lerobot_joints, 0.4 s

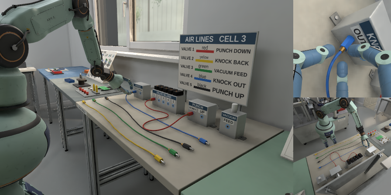R joints -38 53 94 61 -37 28, 587 335 54, 79 0 -61, 29 -89 37, 24, tips 0 -21 146, 16 9 146, -17 10 147. Torso joints 274. Base. Camera -2 -705 349, 55 79 -28, 82 -57 0
{"j1.pos": -37.9, "j2.pos": 52.9, "j3.pos": 93.5, "j4.pos": 61.1, "j5.pos": -37.4, "j6.pos": 28.3, "grip.pos": 17, "thumb_x.pos": 0.0, "thumb_y.pos": -20.6, "thumb_z.pos": 145.9, "index_x.pos": 16.2, "index_y.pos": 9.1, "index_z.pos": 146.3, "middle_x.pos": -17.3, "middle_y.pos": 10.2, "middle_z.pos": 146.7, "t1.pos": 273.9, "forward.pos": 0.0, "left.pos": 0.0, "turn_left.pos": 0.0}

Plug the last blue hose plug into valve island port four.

{"j1.pos": -37.9, "j2.pos": 47.8, "j3.pos": 99.2, "j4.pos": 69.2, "j5.pos": -41.3, "j6.pos": 27.5, "grip.pos": 15, "thumb_x.pos": 0.0, "thumb_y.pos": -19.7, "thumb_z.pos": 146.0, "index_x.pos": 16.4, "index_y.pos": 9.2, "index_z.pos": 146.2, "middle_x.pos": -17.0, "middle_y.pos": 9.6, "middle_z.pos": 146.7, "t1.pos": 273.9, "forward.pos": 0.1, "left.pos": 0.0, "turn_left.pos": 0.0}
